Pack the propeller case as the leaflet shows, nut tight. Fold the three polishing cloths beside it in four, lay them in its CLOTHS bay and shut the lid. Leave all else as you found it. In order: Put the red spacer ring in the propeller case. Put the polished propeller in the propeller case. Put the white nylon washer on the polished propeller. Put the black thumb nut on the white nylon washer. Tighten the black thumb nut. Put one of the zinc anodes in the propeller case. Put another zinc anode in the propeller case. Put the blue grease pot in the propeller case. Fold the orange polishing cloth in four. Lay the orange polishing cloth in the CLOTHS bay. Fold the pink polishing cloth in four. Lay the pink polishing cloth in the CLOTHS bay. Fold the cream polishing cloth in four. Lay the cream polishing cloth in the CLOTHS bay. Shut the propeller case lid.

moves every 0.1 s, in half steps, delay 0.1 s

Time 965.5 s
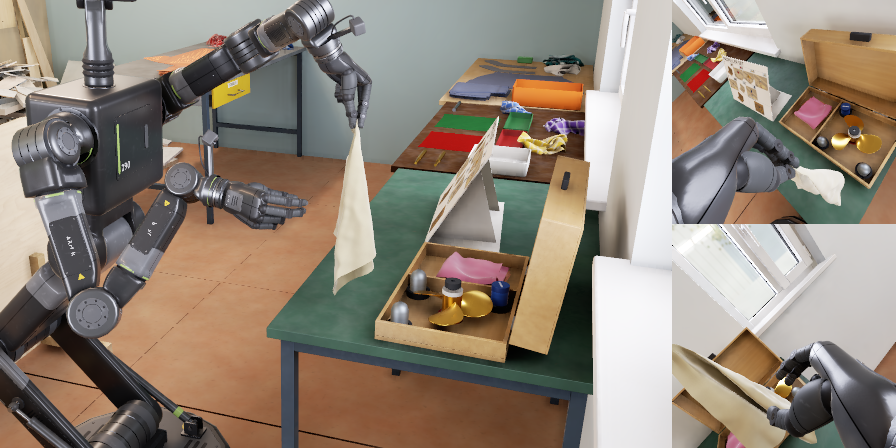C521 R482626599590521537538501408035t515522625i523572625m506572625r490540566l479539560e387674572 L510589613503598478431486429000t516457625i526450626m508451625r490457556l478458551e454561671

hold
hold
hold
hold
hold
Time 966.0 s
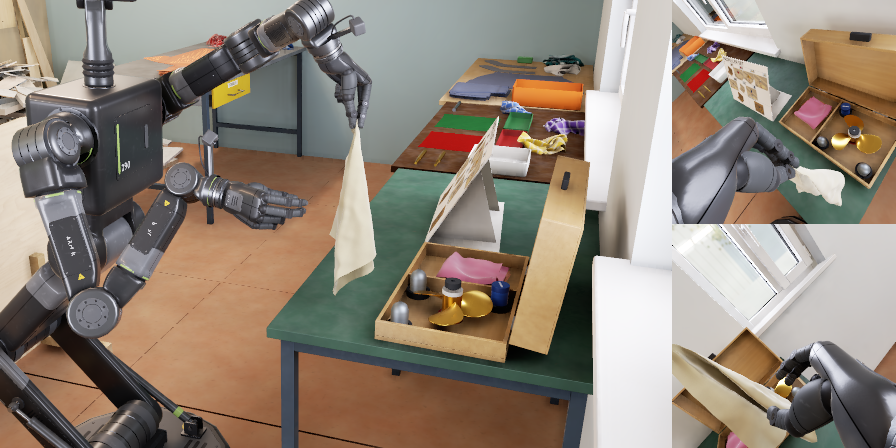C521 R482626599590521537538501408035t515522625i523572625m506572625r490540566l479539560e387674572 L510589613503598478431486429000t516457625i526450626m508451625r490457556l478458551e454561671

hold
hold
hold
hold
hold
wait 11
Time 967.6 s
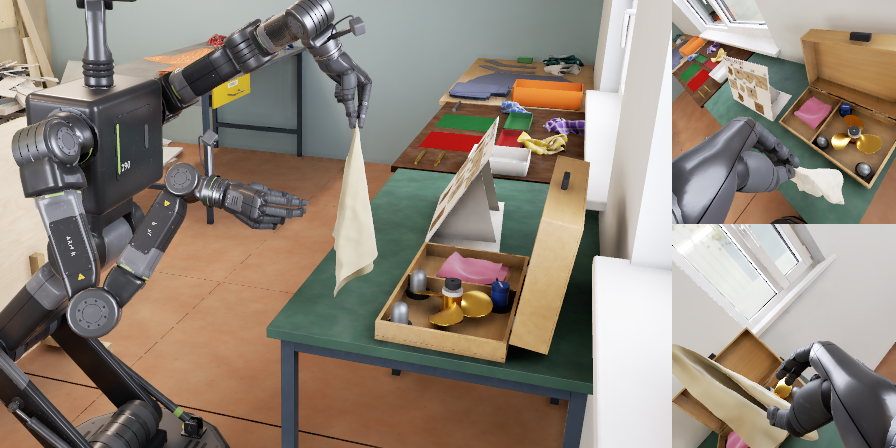C521 R482626599590521537538501408035t515522625i523572625m506572625r490540566l479539560e387674572 L510589613503598478431486429000t516457625i526450626m508451625r490457556l478458551e454561671

hold
hold
hold
hold
hold
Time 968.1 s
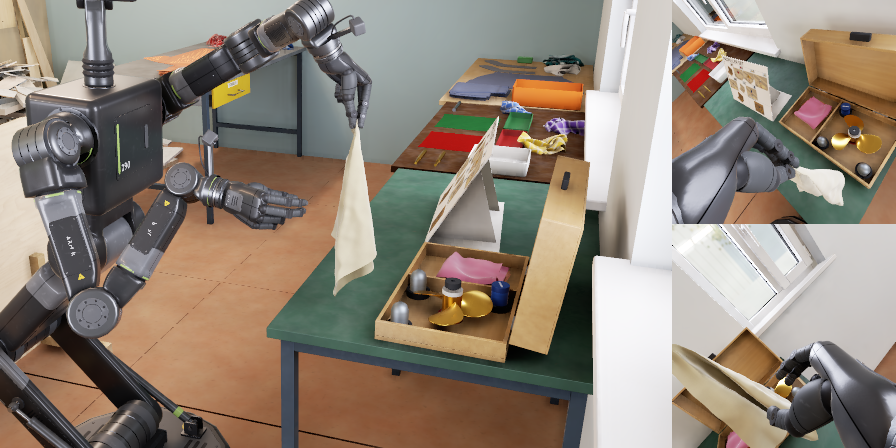C521 R482626599590521537538501408035t515522625i523572625m506572625r490540566l479539560e387674572 L510589613503598478431486429000t516457625i526450626m508451625r490457556l478458551e454561671

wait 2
R501494502
R503490501499500498500
R504486500
R506488500
R506488500
R506488500
